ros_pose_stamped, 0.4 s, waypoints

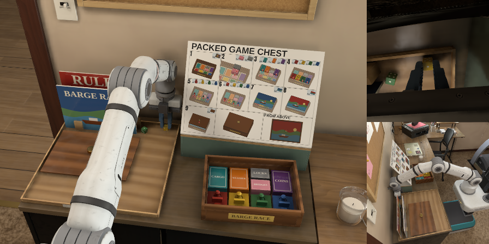R 745 -44 31, -7 0 -100, -4 -100 0, 17. Base. Camera -395 -282 1007, 76 12 -64, 15 -99 0
pose: {position: {x: 0.7445, y: -0.0435, z: 0.0310}, orientation: {x: -0.999, y: 0.018, z: 0.035, w: 0.001}}
gripper: {position: 0.0170}
base: {forward: 0.0000, left: 0.0000, turn_left: 0.000}

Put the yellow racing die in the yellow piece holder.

pose: {position: {x: 0.7396, y: -0.0443, z: 0.0510}, orientation: {x: -0.999, y: 0.014, z: 0.033, w: -0.005}}
gripper: {position: 0.0000}
base: {forward: 0.0000, left: 0.0001, turn_left: 0.000}
